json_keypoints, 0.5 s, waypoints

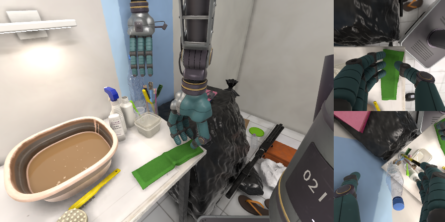R 567 -687 282, 0 0 -100, 0 100 0, 202, tips 0 -119 232, 37 116 235, 0 116 235, -37 116 235. L 361 -345 56, 3 -3 -100, -64 77 -4, 27, tips 0 32 231, 37 -24 234, 0 -24 234, -37 -24 234. Camera 425 146 519, 4 -84 -54, -100 -2 -4
{"right": {"points": [567.5, -687.1, 401.7, 567.3, -797.8, 281.6, 567.2, -576.1, 281.8], "thumb": [0.0, -119.0, 232.1], "index": [36.8, 116.3, 234.7], "middle": [0.0, 116.3, 234.7], "ring": [-36.8, 116.3, 234.7]}, "left": {"points": [358.0, -341.4, 175.4, 346.4, -326.9, 54.5, 376.5, -363.4, 56.5], "thumb": [0.0, 31.8, 231.4], "index": [36.8, -23.7, 234.0], "middle": [0.0, -23.8, 234.0], "ring": [-36.8, -23.7, 234.2]}}

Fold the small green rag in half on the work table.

{"right": {"points": [567.2, -687.1, 401.5, 567.1, -798.0, 281.5, 567.0, -576.3, 281.4]}, "left": {"points": [353.1, -339.4, 171.9, 342.9, -325.8, 51.1, 369.4, -360.0, 52.8], "thumb": [0.0, 25.7, 230.0], "index": [36.9, -21.8, 233.7], "middle": [0.0, -21.8, 233.7], "ring": [-36.9, -21.7, 233.9]}}
